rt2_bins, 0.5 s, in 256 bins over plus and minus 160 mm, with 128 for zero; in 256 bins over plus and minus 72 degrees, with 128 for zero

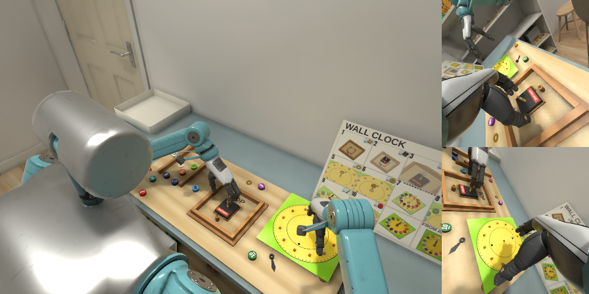R 479 -303 150, 0 0 -100, 82 57 0, 96, tips 15 -12 123, 21 106 124, 4 106 125. L 474 11 81, 0 -1 -100, 1 100 -1, 59, tips 15 -10 124, 21 -84 125, 4 -83 125. Base. Camera -8 -421 801, 58 52 -62, 64 -77 -4

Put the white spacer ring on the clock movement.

0 128 128 128 128 128 128 0 128 128 128 128 128 128 128 128 128 132 144 140 128 128 128 98 128 128 128 128 128 128 128 128 128 128 128 128
